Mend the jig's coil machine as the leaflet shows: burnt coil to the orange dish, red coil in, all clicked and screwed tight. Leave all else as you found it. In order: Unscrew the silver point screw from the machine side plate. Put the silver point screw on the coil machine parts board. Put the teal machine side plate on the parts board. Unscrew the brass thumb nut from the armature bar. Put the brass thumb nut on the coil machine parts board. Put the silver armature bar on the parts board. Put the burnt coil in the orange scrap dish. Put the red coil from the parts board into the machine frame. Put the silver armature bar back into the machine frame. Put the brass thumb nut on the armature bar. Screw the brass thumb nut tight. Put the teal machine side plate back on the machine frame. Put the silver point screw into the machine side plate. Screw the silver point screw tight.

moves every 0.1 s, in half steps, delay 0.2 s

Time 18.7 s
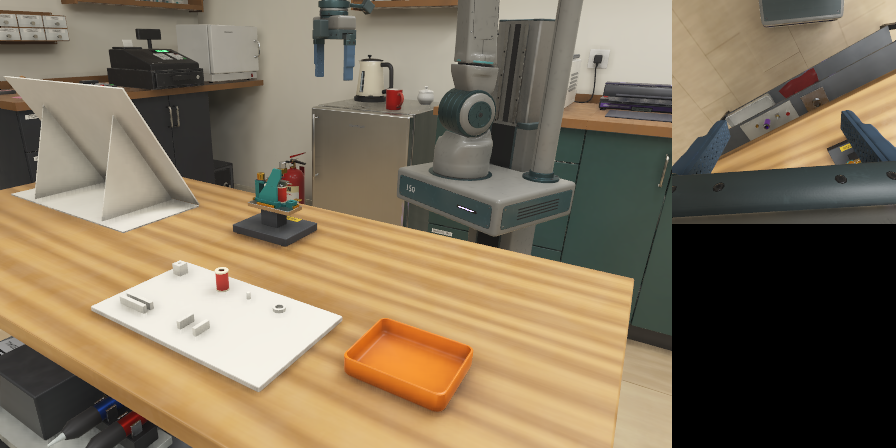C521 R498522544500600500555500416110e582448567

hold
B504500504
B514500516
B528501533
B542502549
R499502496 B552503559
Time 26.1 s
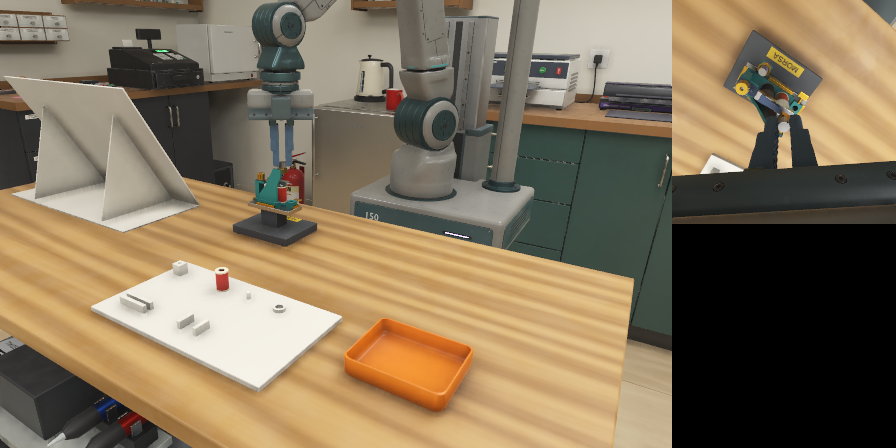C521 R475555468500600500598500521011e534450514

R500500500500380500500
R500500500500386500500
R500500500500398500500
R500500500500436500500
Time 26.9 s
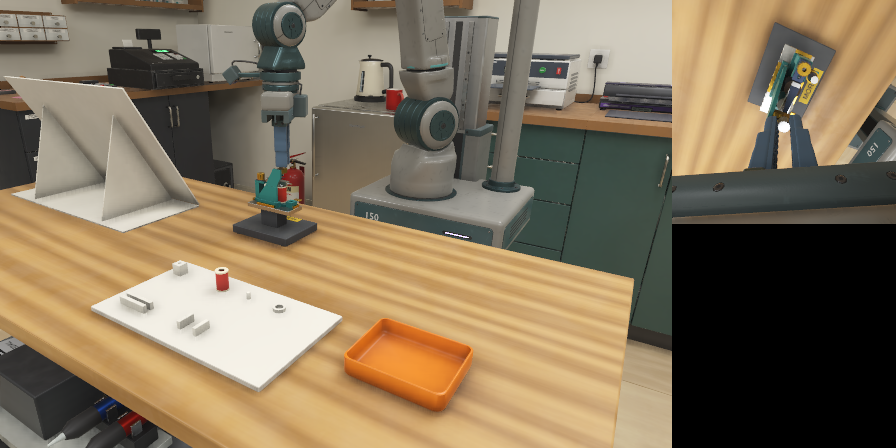C521 R475555468500600500509500600011e534450515

hold
hold
hold
R502500499500526500500
R502500499500572500500
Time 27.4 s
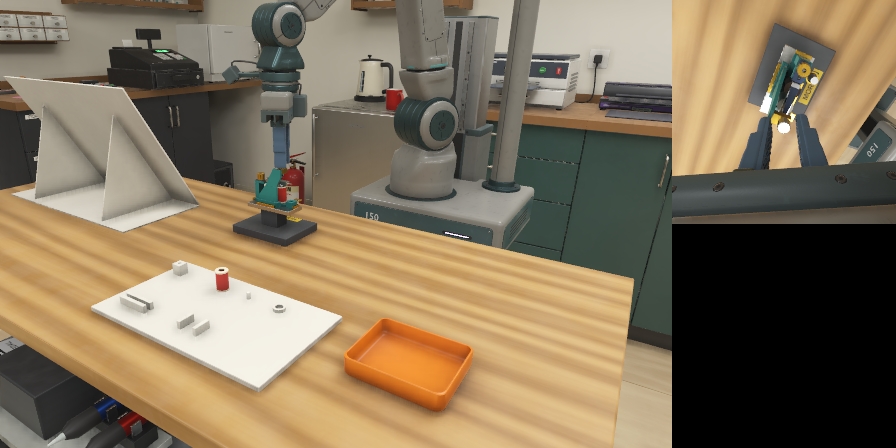C521 R475555468500600500509500600023e534450515

R502500499500606500500
R500500500500620500500
R500500500500622500500
R500500500500620500500
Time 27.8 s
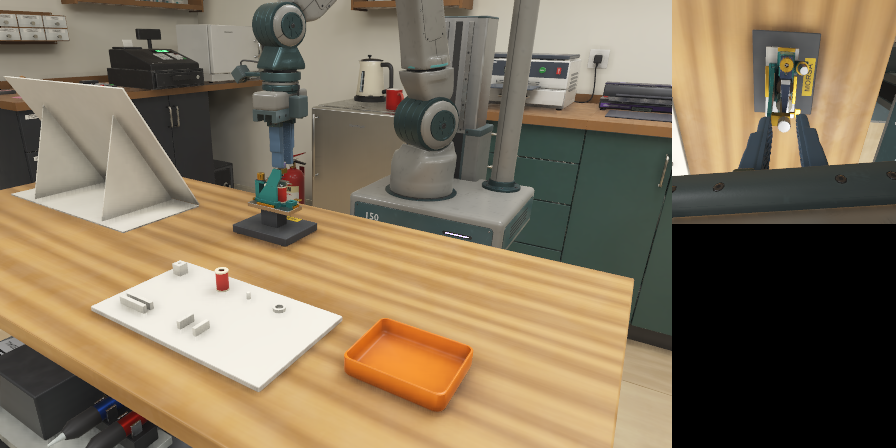C521 R476555468500600500561500579023e534450514

R500500500500620500500
R500500500500622500500
R500500500500622500500
R500500500500620500500
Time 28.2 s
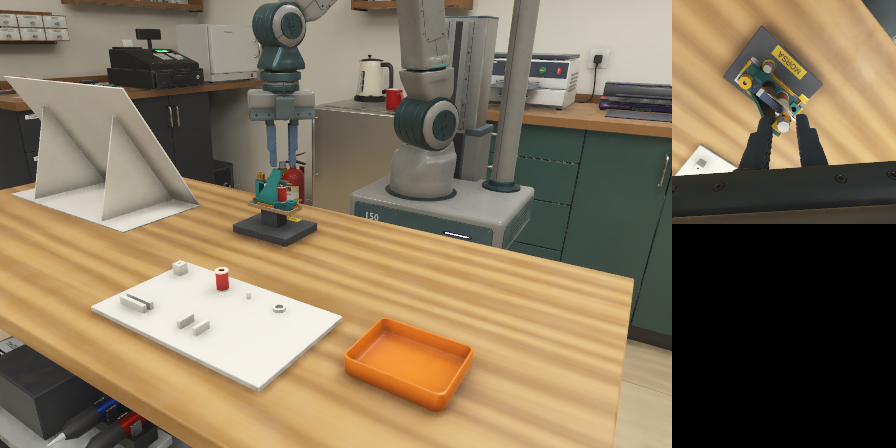C521 R475555468500600500599500513023e535450514

R500500500500620500500
R498500501500622500500
R500502500500620500500
R500502500500620500500
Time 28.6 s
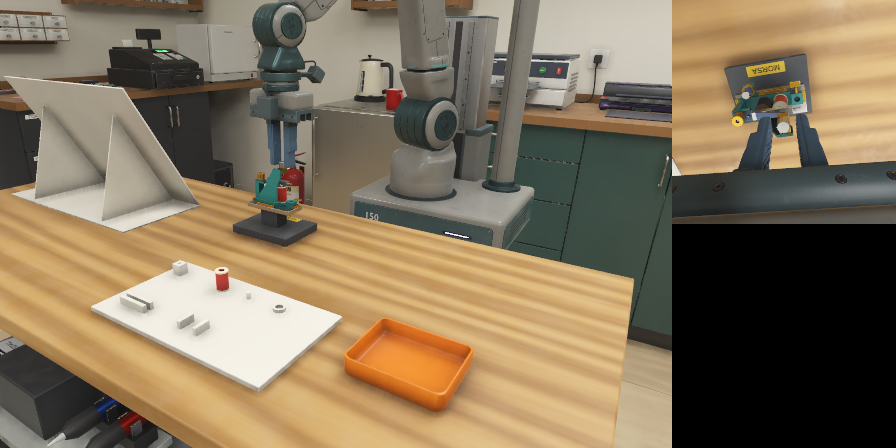C521 R475555468500600500564500423023e535450513

R500500500500622500500
R500500500500622500500
R500500500500620500500
R500500500500620500500
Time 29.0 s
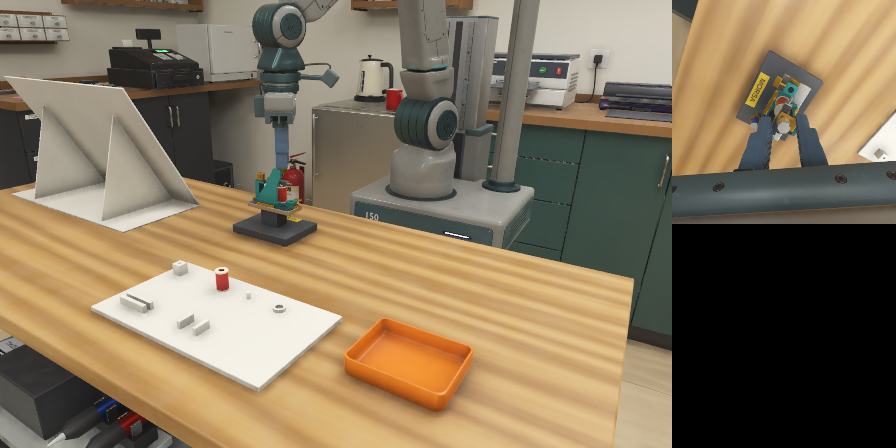C521 R475555468500600500492500400023e535450513

R500500500500620500500
R500500500500620500500
R500500500500592500477
R500500500500546500500
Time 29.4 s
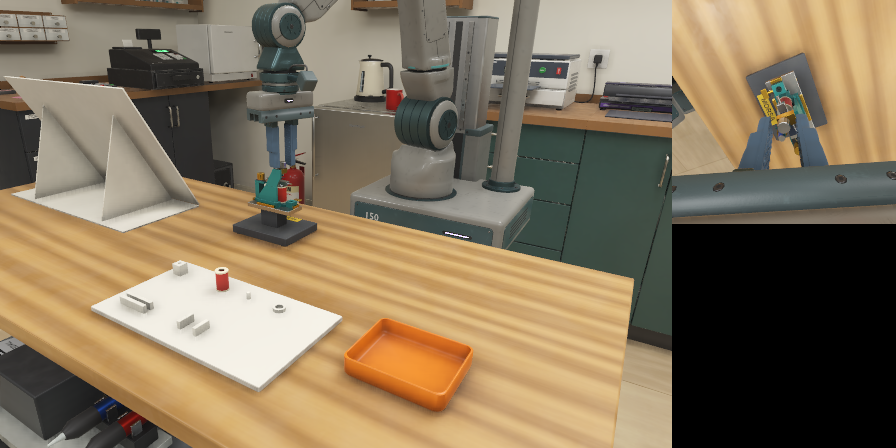C521 R475555468500600500417500444023e535450512

hold
hold
R498500501500474500500
R498500501500428500500
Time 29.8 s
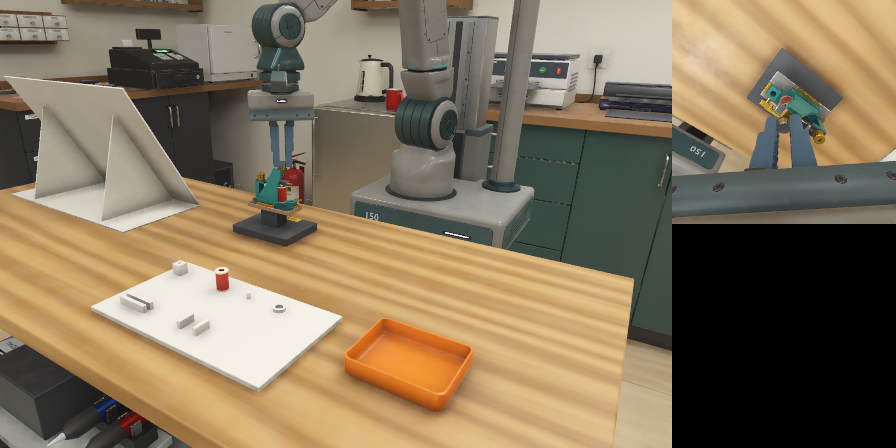C521 R475555467500600500401500483010e536450512

R500500500500392500500
R500500500500380500500
R500500500500380500500
R500500500500380500500
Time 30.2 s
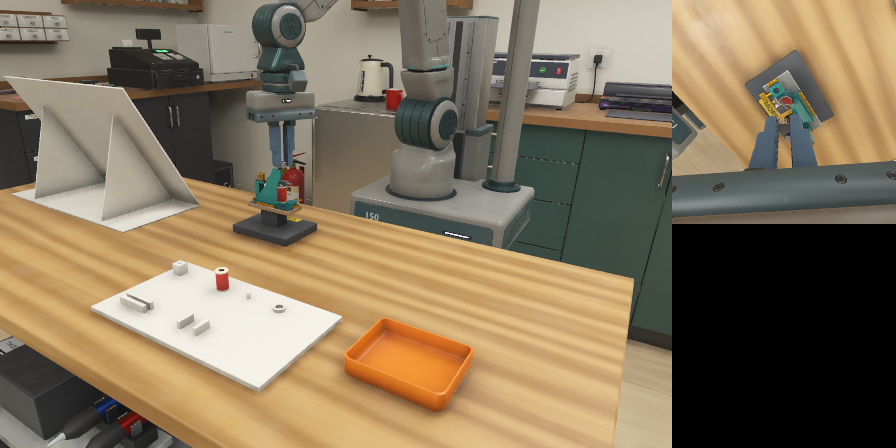C521 R475555468500600500419500441011e536450512

R500500500500378500500
R500500500500378500500e493500508
R500500500502380499500
R500500500502380499500
